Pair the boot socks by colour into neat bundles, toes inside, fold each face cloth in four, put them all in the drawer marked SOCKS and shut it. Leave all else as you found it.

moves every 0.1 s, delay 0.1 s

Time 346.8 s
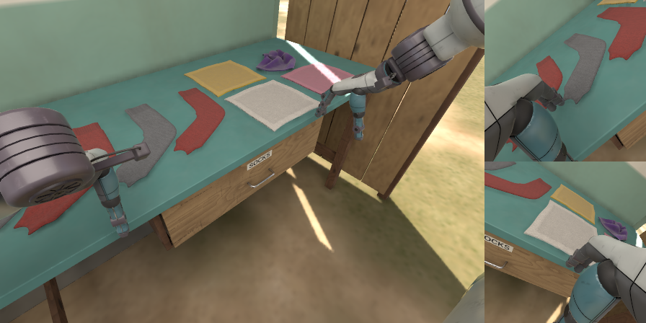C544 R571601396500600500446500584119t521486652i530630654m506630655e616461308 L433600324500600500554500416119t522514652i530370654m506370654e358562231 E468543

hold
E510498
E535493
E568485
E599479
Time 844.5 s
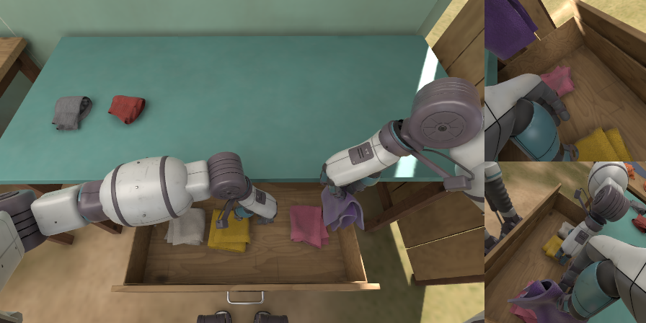C561 R558630303523597499403523501002t520543654i530567655m506565655e655595238 L505678302476597500403476501049t521477653i530407655m506407655e382617280 E500560

R498500500 L488466499500500499500t500511500i500489500m500489500
R498500500 L487467499t500512500i500489500m500489500
R498501500 L486469500t500512500i500489500m500489500
R498501500 L484471501t500512500i500489500m500489500
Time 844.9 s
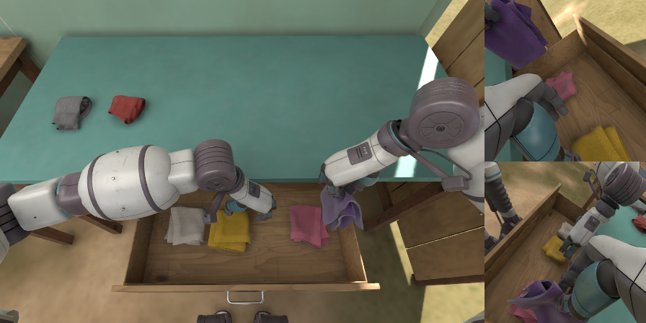C561 R558630303523597499403523501002t520543654i530567655m506565655e655596238 L500664301478597501403478500076t521490653i530394655m506394655e376611281 E500560

R496502500 L483473501499500499500t500512500i500489500m500489500
R495503500 L480473503t500511500i500489500m500489500
R494505500 L477474506500500499500t500511500i500493501m500489500e478476498
R492506500e493511502 L476475510500501498500t500510499i500494500m500489500
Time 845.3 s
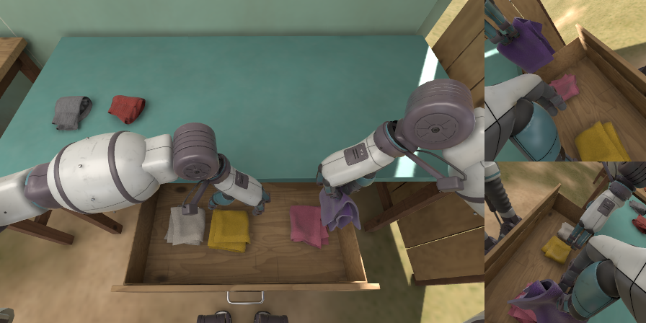C561 R556631303523597499403523501002t520543654i530567655m506565655e653598239 L492652302479598500402479501105t521505653i530379655m506380655e367602281 E500560

R491507500e491513503 L474475513t500507499i500493499m500492500
R490509500 L472477514499501499500
R490509500 L471479516499501499500t500502500
R490509499 L471482517
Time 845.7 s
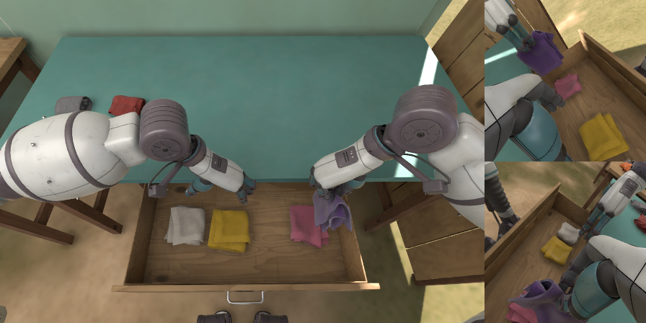C561 R552635303523597499403523501002t520543654i530567655m506565655e650603241 L481641308481598501402481502119t521513652i530371654m506370655e357592277 E500560

R491509500 L472485517500500499500
R492510500 L473487517500501498500
R493509501 L473490517500501498500
R493509500 L473492518500501499500
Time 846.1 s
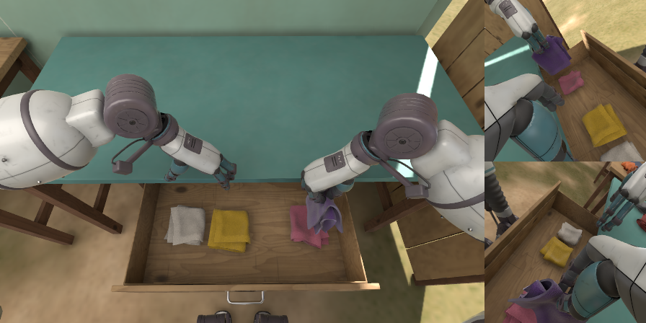C561 R548639303524597499403524501002t520543654i530567655m506565655e647607241 L469635315484599501401484504119t521514651i530370653m506370655e349583272 E500560

R493509500 L474493520500501499500
R494509500 L474493521500501498500
R494509500 L474494522
R494509500 L473494523500501499500
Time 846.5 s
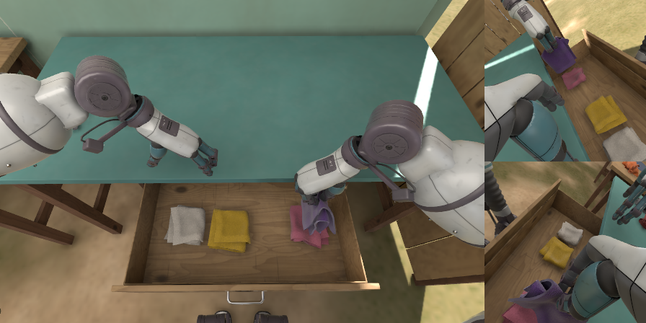C561 R546643303524597499403524501002t520543654i530567655m506565655e645610242 L458632323487599501401487505119t521514651i530370653m506370655e345577267 E500560

R494509500 L474495524499502499500
R494509500 L474495526500501499500
R494510500 L474495527500501499500
R495510500 L474496527500501498500e497492500
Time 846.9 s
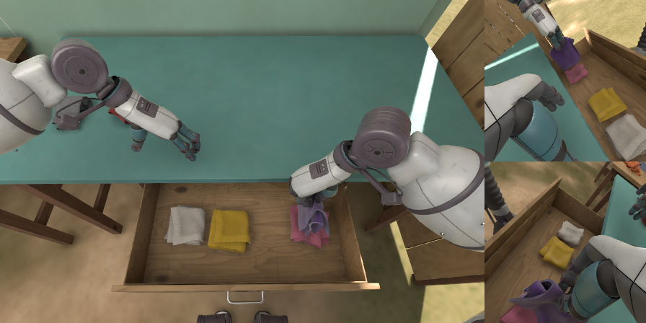C561 R543646303524597499403524501002t520543654i530567655m506565655e643612242 L448630332489599501401489507119t521514651i530370653m506370655e343575266 E500560

R496510500 L474497527
R496510500501500500500 L474497527500501499500
R496511500 L475497527500501499500
R496511500 L475498527500501499500
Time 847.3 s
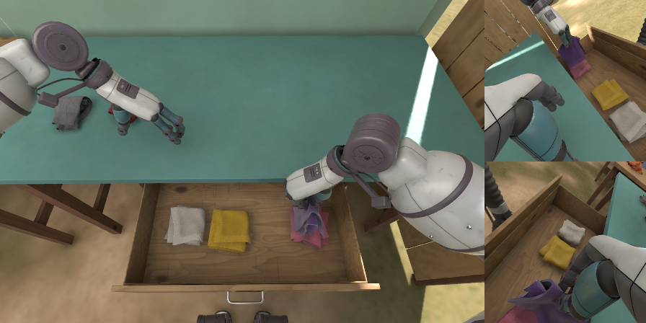C561 R541651303524597500403524501002t520543654i530567655m506565655e641615241 L436628345492600500401492509119t521514651i530370653m506370655e343572267 E500560

R497510500 L475499526500501499500
R497509500 L475500526500501499500
R498510500 L476501526500501499500
R498511500 L477501526500502499500
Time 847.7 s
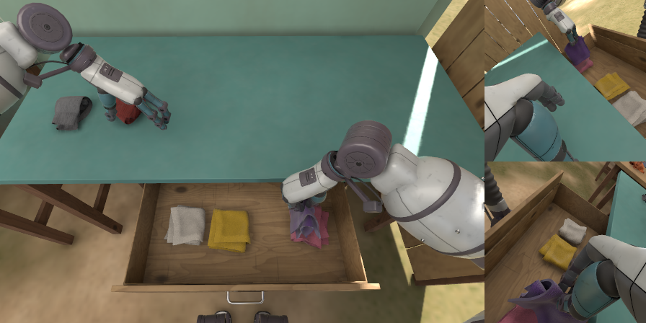C561 R540656303524597500403524501002t520543654i530567655m506565655e640616240 L425628357494600500401494510119t521514651i530370653m506370655e344573270 E500560

R498511500 L476501526
R498511500 L476502527501501499500e506499512
R499511500 L477503527501501499500
R499511500 L477504527500501499500
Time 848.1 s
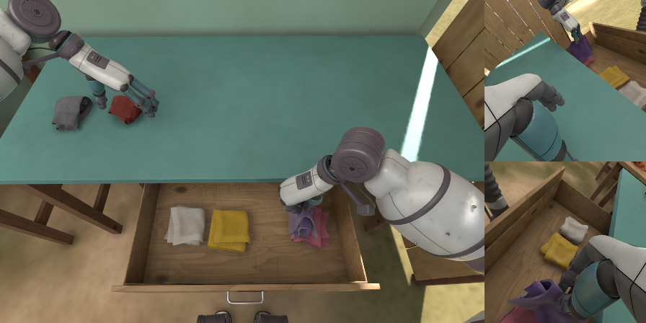C561 R539660303524597500403524501002t520543654i530567655m506565655e639618238 L415628368497600500401497512119t521514651i530370653m506370655e347574275 E500560

R499511500 L478504527500501499500
R499511501 L478505527500501499500
R499509500 L480505524
R499508500 L483504520500501500500
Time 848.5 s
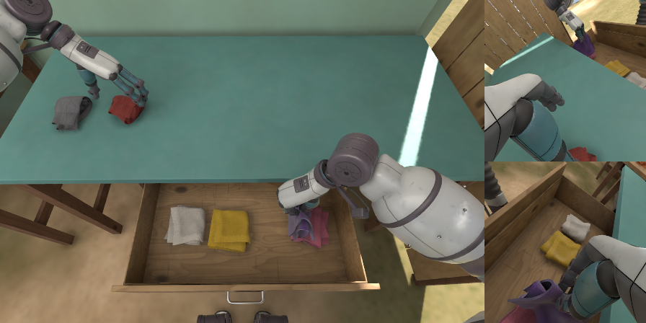C561 R539665303524597500403524501002t520543654i530567655m506565655e638618238 L406630378499600500401499514119t521514651i530370653m506370655e351575280 E500560

R500506500 L488503515
R500504500 L493502510
R500502500 L497501505
hold
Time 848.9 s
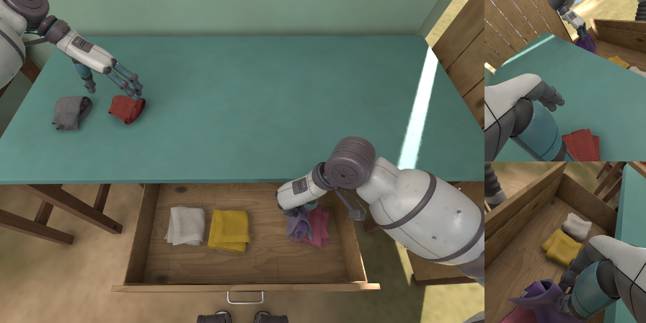C561 R538667303524597500403524501002t520543654i530567655m506565655e638619237 L401631385500600499401500515119t521514651i530370653m506370655e355576285 E500560

R500500499
hold
hold
hold
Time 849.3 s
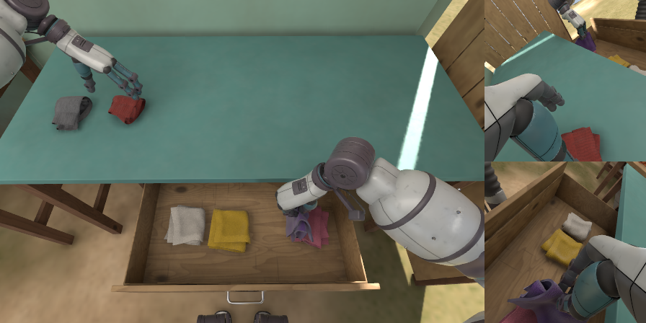C561 R538668303524597500403524501002t520543654i530567655m506565655e638619237 L401631385499600500401499515119t521514651i530370653m506370655e355576286 E500560

hold
hold
hold
hold
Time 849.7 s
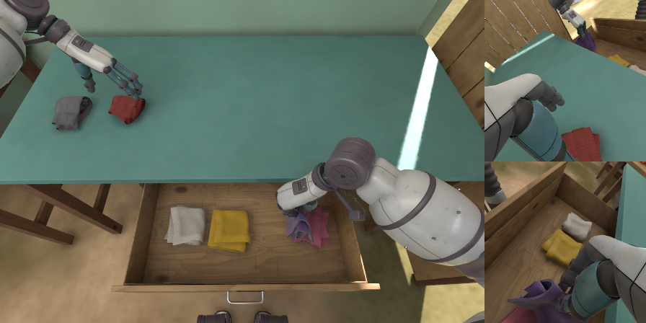C561 R538668303524597500403524501002t520543654i530567655m506565655e638619237 L401631385499600500401499515119t521514651i530370653m506370655e355576286 E500560

hold
hold
hold
hold
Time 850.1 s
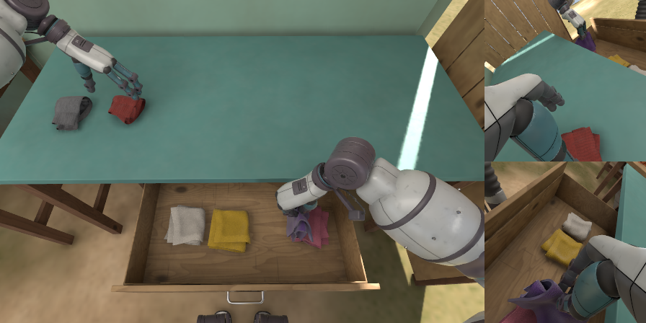C561 R538668303524597500403524501002t520543654i530567655m506565655e638619237 L401631385499600500401499515119t521514651i530370653m506370655e355576286 E500560

hold
hold
hold
hold
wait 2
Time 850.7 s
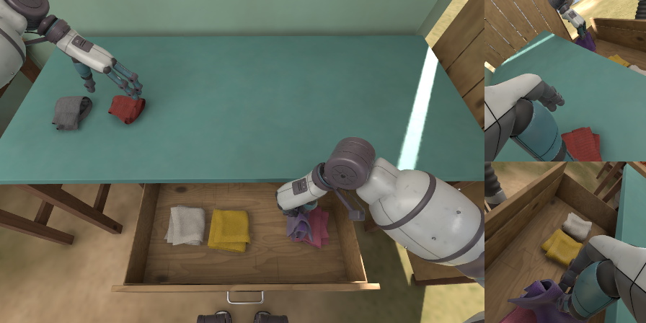C561 R538668303524597500403524501002t520543654i530567655m506565655e638619237 L401631385499600500401499515119t521514651i530370653m506370655e355576286 E500560

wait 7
R499503500e496504499
R498507500
R496512500
R494515500
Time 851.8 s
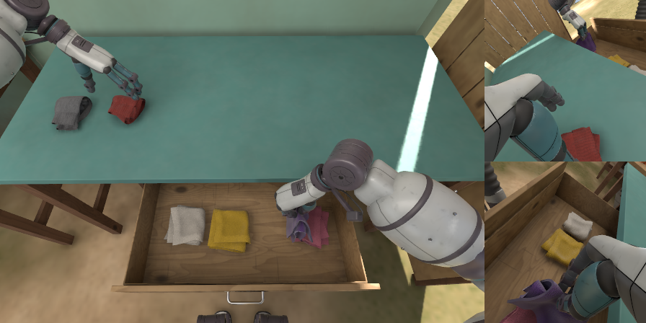C561 R538670303524597500403524501002t520543654i530567655m506565655e636621236 L401631385499600500401499515119t521514651i530370653m506370655e355576286 E500560

R492516500
R491515500
R490514500
R489514500
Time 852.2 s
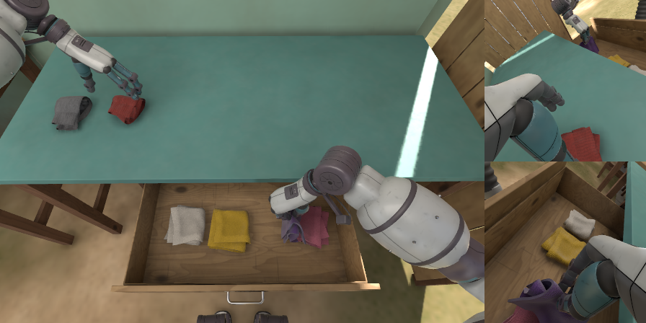C561 R534677303524597500403524501002t520543654i530567655m506565655e633624236 L401631385499600500401499515119t521514651i530370653m506370655e355576286 E500560

R488514501
R488513501
R487513500
R487513500
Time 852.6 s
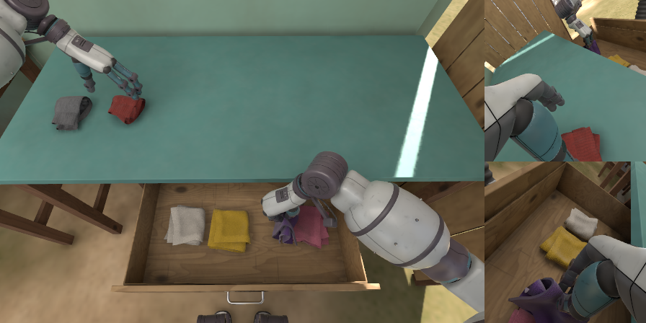C561 R528683303524597500403524501002t520543654i530567655m506565655e628628236 L401631385499600500401499515119t521514651i530370653m506370655e355576286 E500560

R487513500
R487513500
R488514500
R488513500500500500500
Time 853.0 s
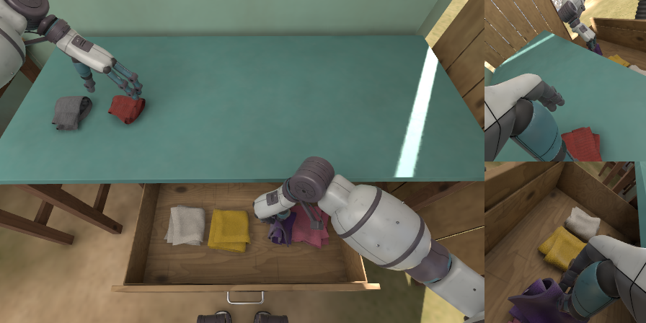C561 R524688303524597500403524501002t520543654i530567655m506565655e624631236 L401631385499600500401499515119t521514651i530370653m506370655e355576286 E500560

R488514500
R488514500
R488514500
R488513500
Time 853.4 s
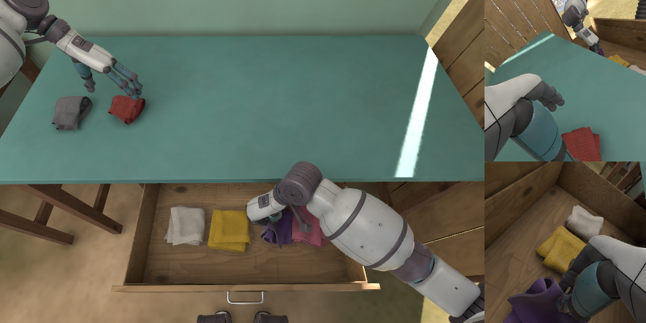C561 R518695303524597500403524501002t520543654i530567655m506565655e618636237 L401631385499600500401499515119t521514651i530370653m506370655e355576286 E500560

R488513500
R488513500
R490512500
R491510500
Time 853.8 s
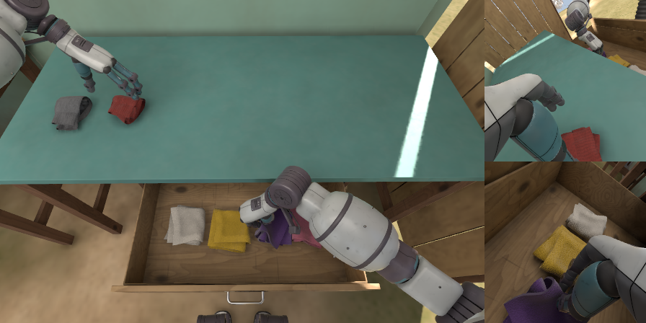C561 R513700303524597500403524501002t520543654i530567655m506565655e614638237 L401631385499600500401499515119t521514651i530370653m506370655e355576286 E500560

R493507500
R496505500
hold
hold
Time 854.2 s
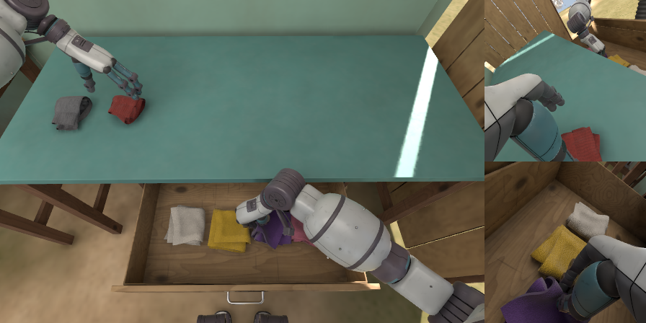C561 R511702303524597500403524501002t520543654i530567655m506565655e612639237 L401631385499600500401499515119t521514651i530370653m506370655e355576286 E500560

R500500500
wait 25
R499499500499500501500t503517495i500492497m500497498
R498499500499500502500t502501498i500506500m500510500
R498499500500500503500t501487500i500515500m500521501
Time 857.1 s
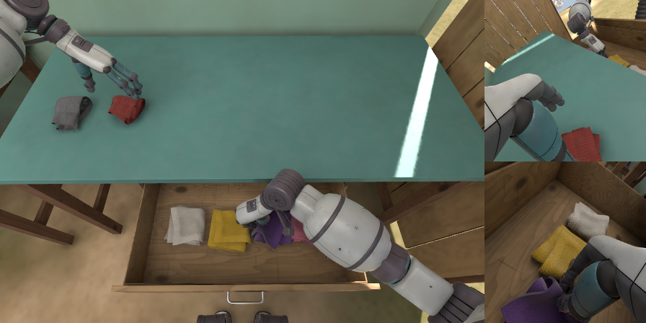C561 R511702303523597500403523501003t520543654i530567655m506565655e612639237 L401631385499600500401499515119t521514651i530370653m506370655e355576286 E500560

R499499500t501483500i500521500m501518500
R499499500500499502500t501482500i500520499m500516499
R499499500500499502500t500492500i500511500m500508499
R499499500500500502500i500503500
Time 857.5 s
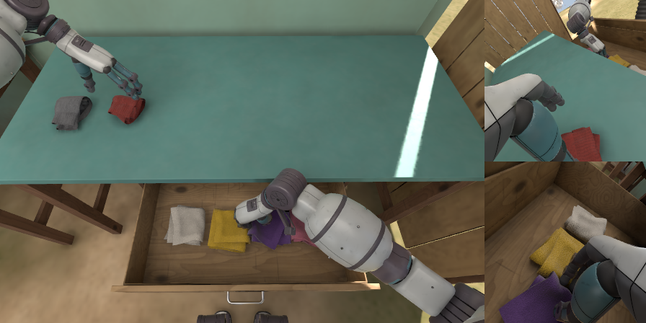C561 R510702303520598500402520500041t521526653i530589654m506587654e612639237 L401631385499600500401499515119t521514651i530370653m506370655e355576286 E500560

R499499500500500502500
R499499500500500502500t500501500
R499499500500500502500
R498499500500500502500
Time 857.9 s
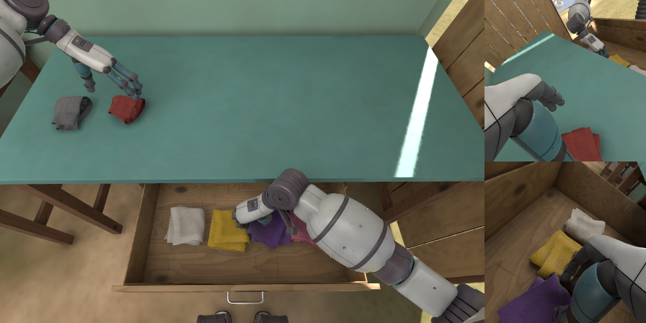C561 R509701303517599500401517500044t521526653i530590654m506590654e613639236 L401631385499600500401499515119t521514651i530370653m506370655e355576286 E500560

R498499500500500502500
R499499500500500502500
Re498501496
hold
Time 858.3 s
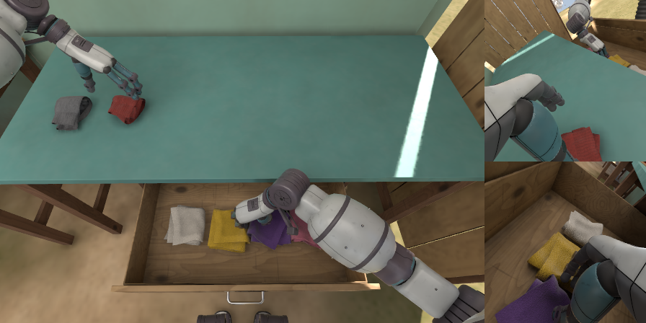C561 R509701303514599500401514500043t521526653i530590654m506590654e613639235 L401631385499600500401499515119t521514651i530370653m506370655e355576286 E500560

hold
hold
hold
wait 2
R500495500
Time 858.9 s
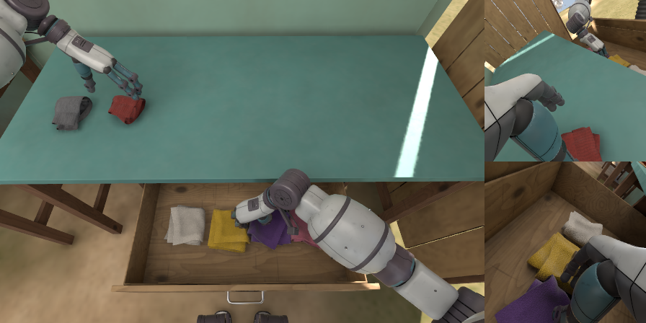C561 R509701303514599500401514500043t521526653i530590654m506590654e613639235 L401631385499600500401499515119t521514651i530370653m506370655e355576286 E500560

R500490500
R500483499
R501479498
R501476499
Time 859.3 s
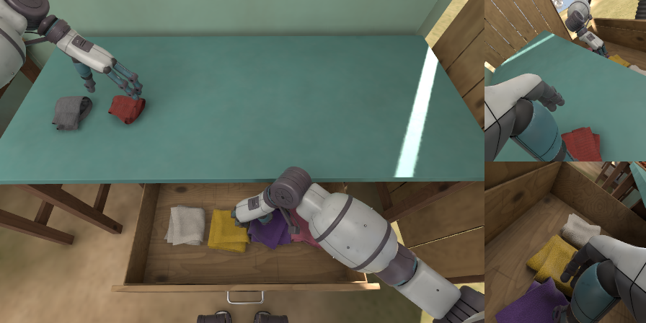C561 R509696303514599500401514500043t521526653i530590654m506590654e614638236 L401631385499600500401499515119t521514651i530370653m506370655e355576286 E500560

R501476499500501500500
R502477499
R504478498
R506478499
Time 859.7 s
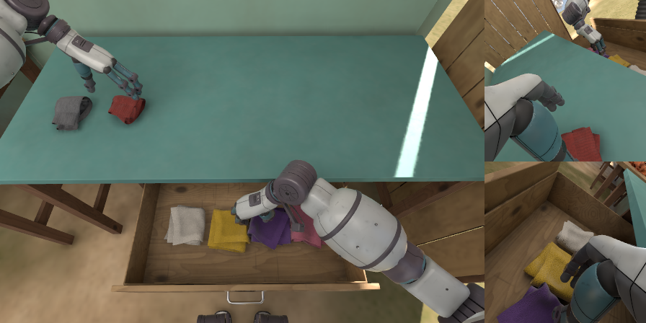C561 R510686302514599500401514501043t521526653i530590654m506590654e616637237 L401631385499600500401499515119t521514651i530370653m506370655e355576286 E500560

R509478499
R511479498
R512480498
R513482499
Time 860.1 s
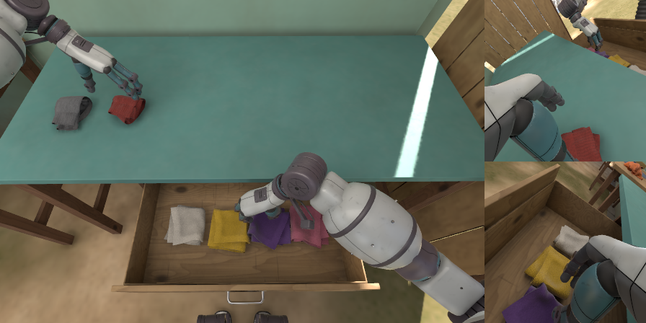C561 R514677301514599500401514501043t521526653i530590654m506590654e621633238 L401631385499600500401499515119t521514651i530370653m506370655e355576286 E500560

R511485499
R509490499
R506493499
hold
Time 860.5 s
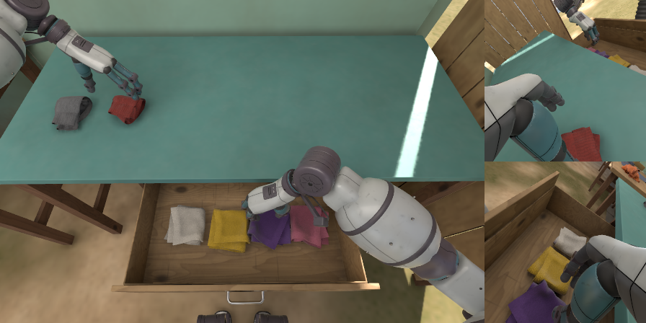C561 R518671301514599500401514501043t521526653i530590654m506590654e625630238 L401631385499600500401499515119t521514651i530370653m506370655e355576286 E500560

R501499500
hold
hold
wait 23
R496503498500500498500
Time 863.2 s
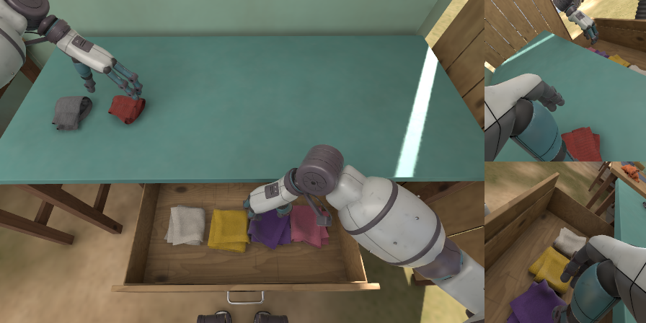C561 R518670301514599500401514501043t521526653i530590654m506590654e625630238 L401631385499600500401499515119t521514651i530370653m506370655e355576286 E500560

R491506496500500497500
R486510494500500495500
R483513493500500493500
R483516493500500492500e476515506
